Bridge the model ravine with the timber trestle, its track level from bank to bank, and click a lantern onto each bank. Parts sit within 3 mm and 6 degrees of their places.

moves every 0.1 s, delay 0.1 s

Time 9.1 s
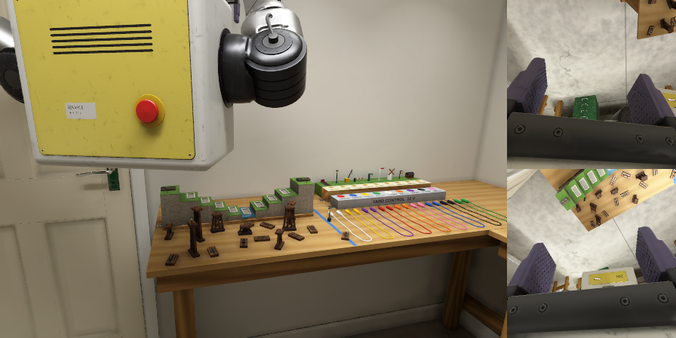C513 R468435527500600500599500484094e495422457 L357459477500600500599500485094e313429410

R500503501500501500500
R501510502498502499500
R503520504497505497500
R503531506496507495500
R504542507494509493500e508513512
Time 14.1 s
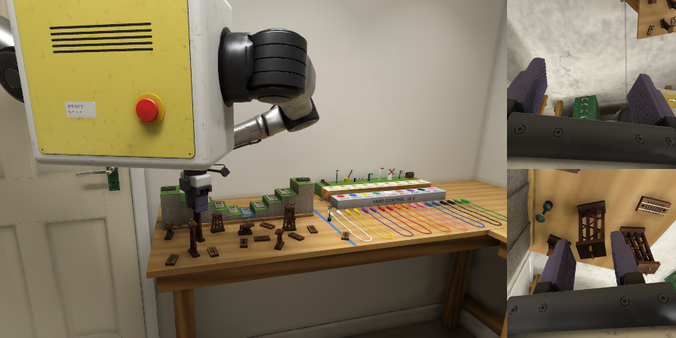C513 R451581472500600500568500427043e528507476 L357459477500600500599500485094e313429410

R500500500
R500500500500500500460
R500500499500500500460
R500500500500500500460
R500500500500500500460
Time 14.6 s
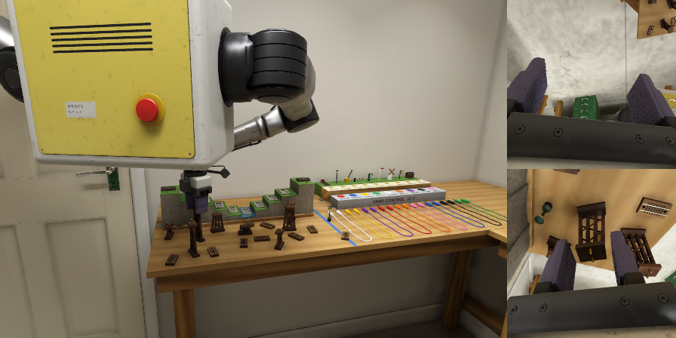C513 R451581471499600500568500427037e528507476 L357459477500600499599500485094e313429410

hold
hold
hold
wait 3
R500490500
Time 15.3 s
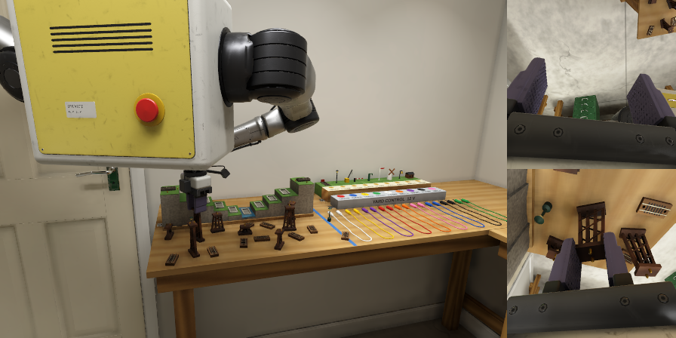C513 R451581472499600500568500427029e528507476 L357459477500600499599500485094e313429410

R500478500
R500462501
R500451501
R500450501e505467504
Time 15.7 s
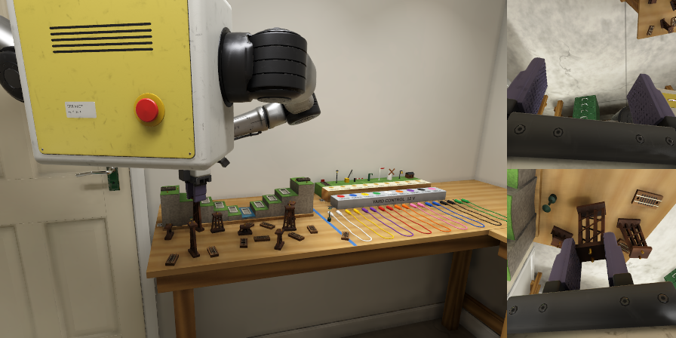C513 R451566472499600500568501427029e530498477 L357459477500600499599500485094e313429410

R502459501e504471502
R508475509499502499500
R516490520500504499500
R526505533500509500500
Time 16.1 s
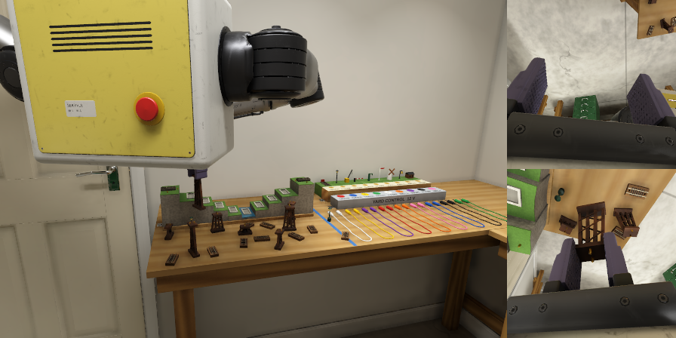C513 R455555476500600500566500425029e534489477 L357459477500600500599500485094e313429410

R534514543500513501500
R540519549500517500500
R541519550500519500500
R541519550500520500500
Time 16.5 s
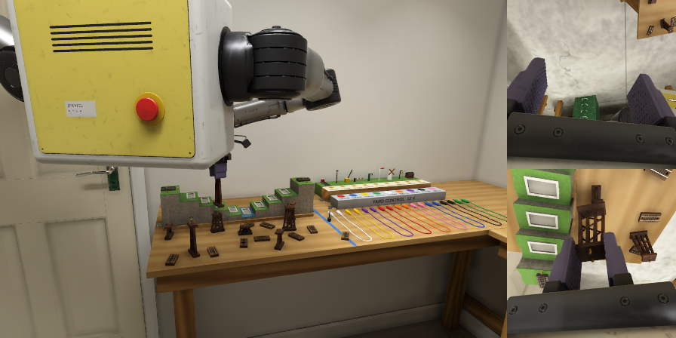C513 R470562496500600499547499412029e545493472 L357459477500600500599500485094e313429410

R540519549501519500500
R535517543501515500500
R528514535501510500500
R518512523500506500500
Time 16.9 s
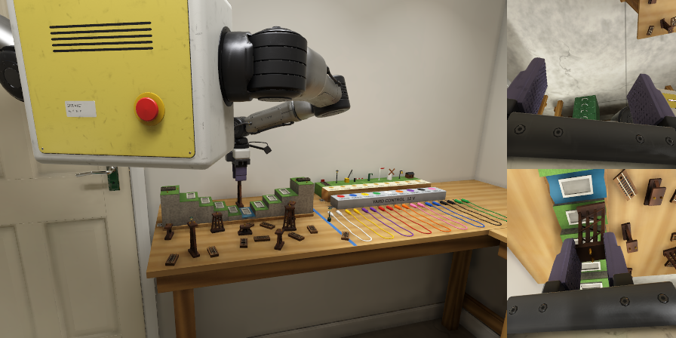C513 R485569514499600499526500403029e549497469 L357459477500600500599500485094e313429410

R510511513500503500500
R504509506
R501507502
hold
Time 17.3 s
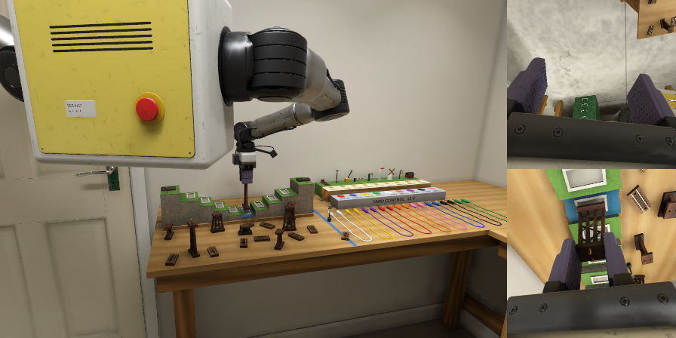C513 R488573518499600499524500403029e548499469 L357459477500600499599500485094e313429410

R499501499
hold
R500500500
hold
R501502500
R501504500
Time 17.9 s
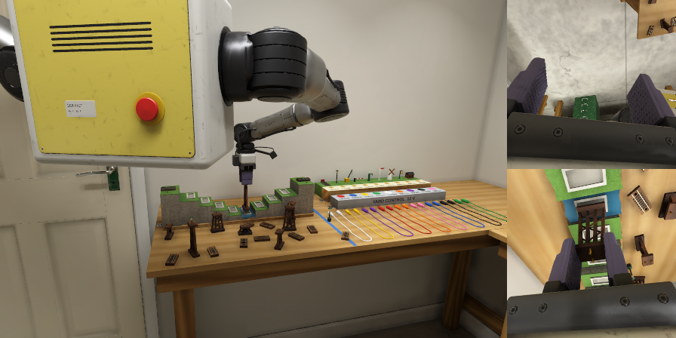C513 R488573518499600500524500403029e548499469 L357459477500600499599500485094e313429410

R500505500
R500505500
R500505500
R500504500
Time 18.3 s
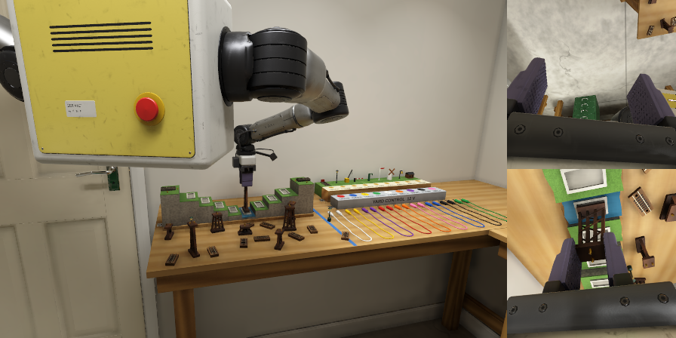C513 R488575518499600499524500403029e548501469 L357459477500600499599500485094e313429410

R500502500
R500501500
hold
hold
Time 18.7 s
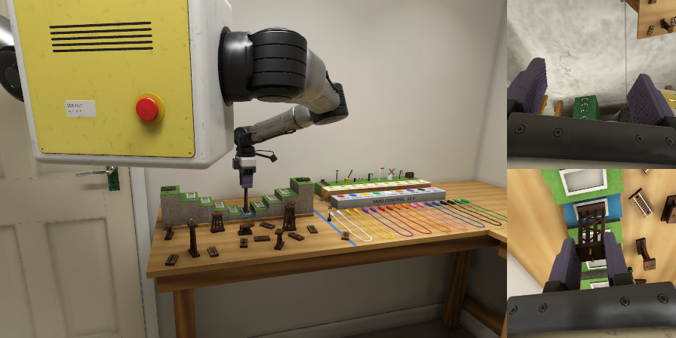C513 R488576518499600500524500403029e548501469 L357459477500600499599500485094e313429410

R500500500500500500510
R500500500500500500509
hold
hold
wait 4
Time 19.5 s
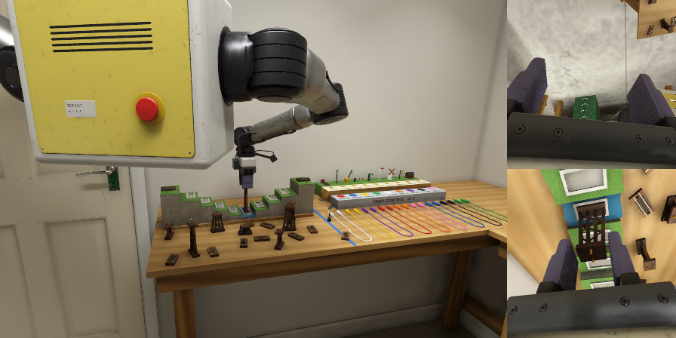C513 R488576518499600500524500403038e548501469 L357459477500600499599500485094e313429410

hold
hold
hold
R500498500
R500490500e501491502
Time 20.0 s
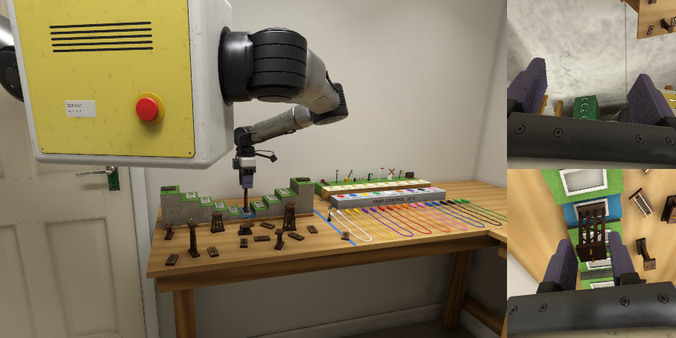C513 R488576518499600500524500403038e548501469 L357459477500600499599500485094e313429410

R499482497500500500505
R493479488500499500500
R486483475500498500500
R477492460500496500500
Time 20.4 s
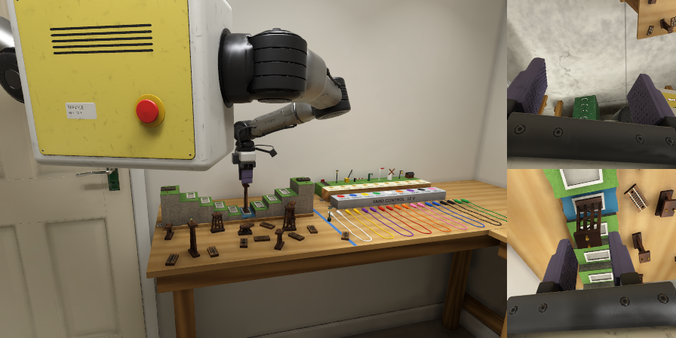C513 R486569514499600500525500403038e550496469 L357459478500600500599500485094e313429410

R471500448500494500500
R467505441500493500500
R466507440500492500500
R466507440499491500500e482508508
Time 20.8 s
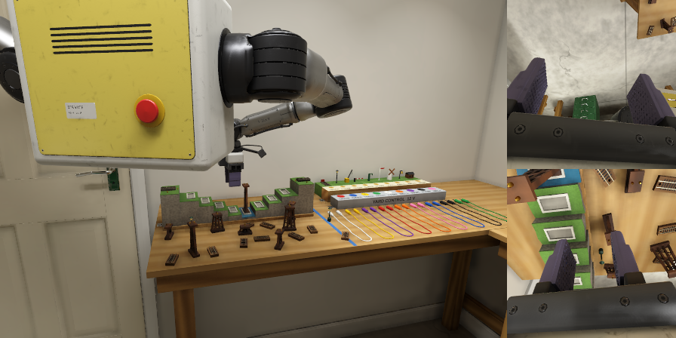C513 R474569492499600500533501406043e548498470 L357459477500600499599500485094e313429410

R466507440499491500500
R466507441500492499500
R467507442500493500500
R471506449499494500500
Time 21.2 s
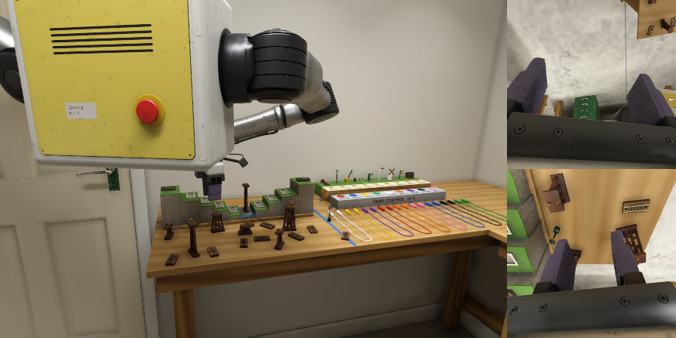C513 R460572466500600500545500411043e536504474 L357459477500600499599500485094e313429410

R477504459499495500500
R484503471500497500500
R490502481
R494501489
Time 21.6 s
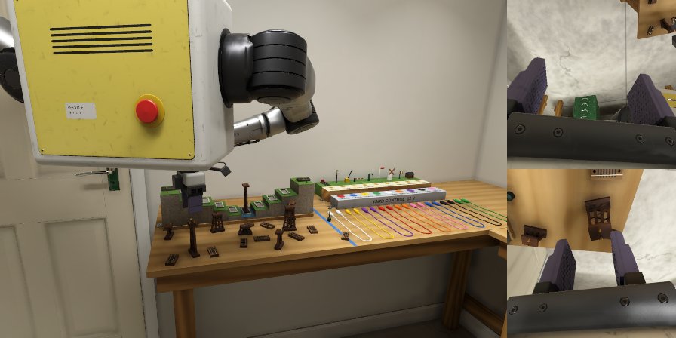C513 R451573451500600500550500413043e527508475 L357459477500600499599500485094e313429410

R496501494
R498501497500499500500
hold
hold
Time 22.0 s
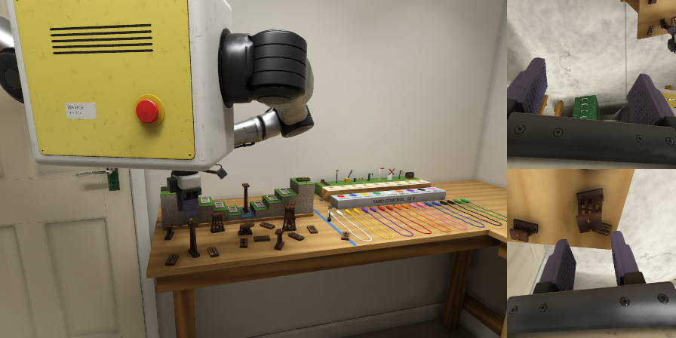C513 R450574447500600500551500414043e524510476 L357459477500600499599500485094e313429410

R503505502
R505512503
R506518503e505506497
R505521503500501500500e504507497
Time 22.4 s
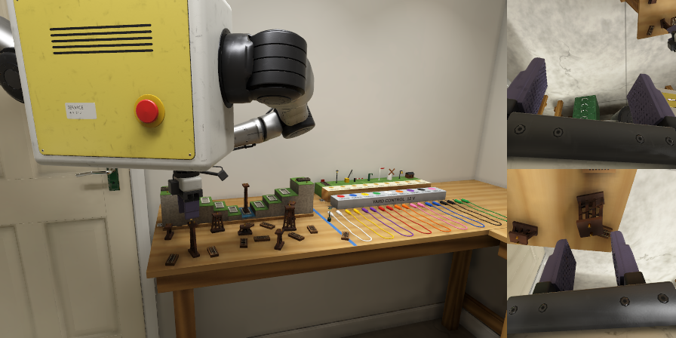C513 R451577448500600500551500414043e526512475 L357459477500600499599500485094e313429410

R503517502
R501512500
R500506500
hold
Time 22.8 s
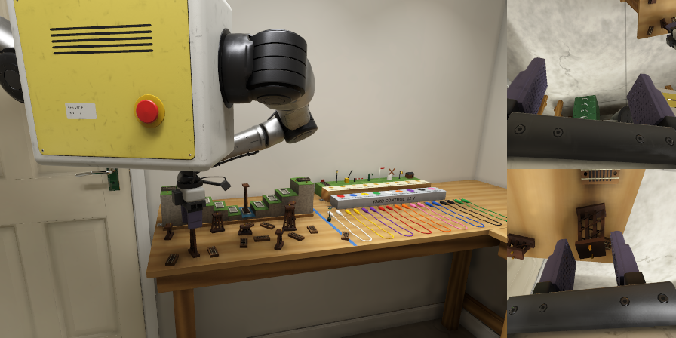C513 R452584449500600500550500413043e526515474 L357459477500600499599500485094e313429410

hold
R500500500500500500460
R500500500500500500460
R500500500500500500460
hold
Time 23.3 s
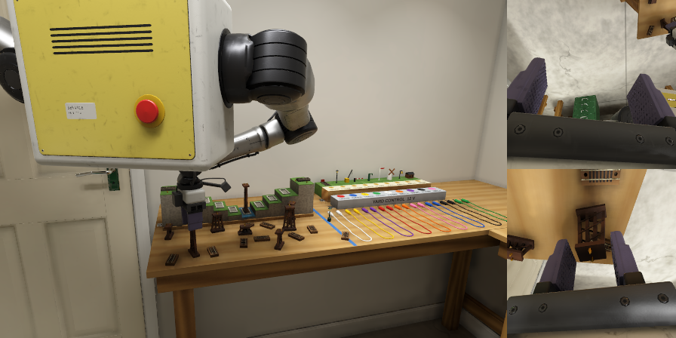C513 R452584449500600500550500413038e526515474 L357459477500600499599500485094e313429410

R500499500500500500467
hold
hold
hold
R500491500
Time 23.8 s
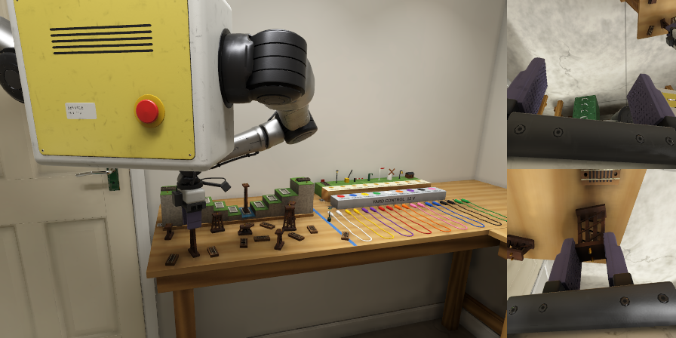C513 R452584449500600500550500413029e526514474 L357459477500600499599500485094e313429410

R500481501
R501469504
R503462509500501500500
R508463521500503500500
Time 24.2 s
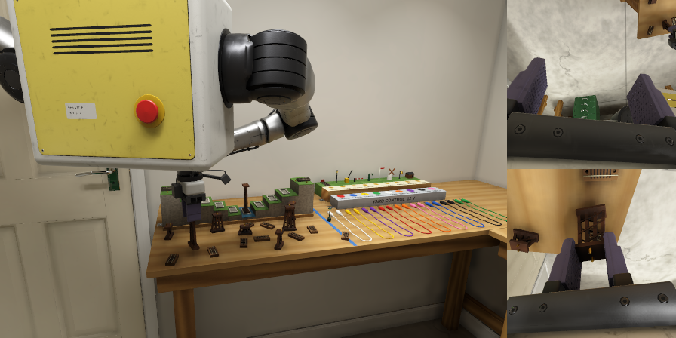C513 R452574450500600500550500413029e528507476 L357459477500600499599500485094e313429410

R513471534500504499500
R518481548500506499500
R521490557500507500500
R523496560500508500500
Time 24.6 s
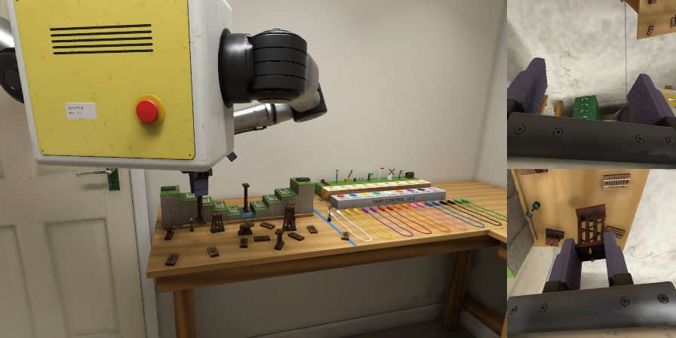C513 R458563466501600500543500410029e538497474 L357459477500600500599500485094e313429410

R523499560500509499500
R523500561501509499500e509491497
R522500561501509499500
R522503558501507499500
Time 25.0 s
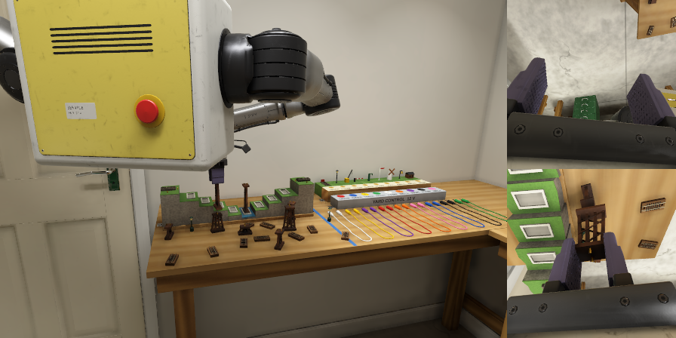C513 R468562493501600500531499405029e543494473 L357459477500600500599500485094e313429410

R519507552500506500500
R515513540500504500500
R510518527501503500500
R504520513
